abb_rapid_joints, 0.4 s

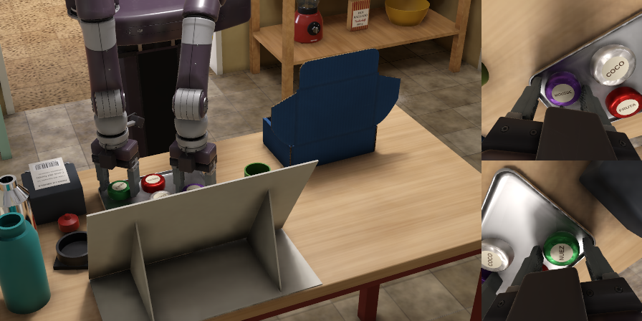R joints 7 53 30 90 -1 8 33, 415 -236 23, -1 0 -100, -65 -76 0, 67. L joints -31 77 10 55 0 37 -9, 496 -79 23, 0 -1 -100, -65 -76 0, 65. Torso joints 785. Base. Camera 1798 -442 963, -79 29 -54, 35 93 -2
T_ROB_R: MoveAbsJ [7.5,52.7,29.7,90.1,-0.7,7.8,33.5], vmax, fine, tool0;
T_ROB_R: g_MoveTo 67.0;
T_ROB_L: MoveAbsJ [-31.5,76.5,10.4,55.3,0.3,37.4,-9.5], vmax, fine, tool0;
T_ROB_L: g_MoveTo 64.9;
Set_torso [785.4];
Set_base [0.0,0.0,0.0];

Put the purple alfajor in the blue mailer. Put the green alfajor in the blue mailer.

T_ROB_R: MoveAbsJ [7.3,52.7,29.9,90.1,-1.4,7.0,34.3], vmax, fine, tool0;
T_ROB_R: g_MoveTo 64.0;
T_ROB_L: MoveAbsJ [-31.5,76.8,10.3,55.0,0.3,37.3,-9.4], vmax, fine, tool0;
T_ROB_L: g_MoveTo 61.9;
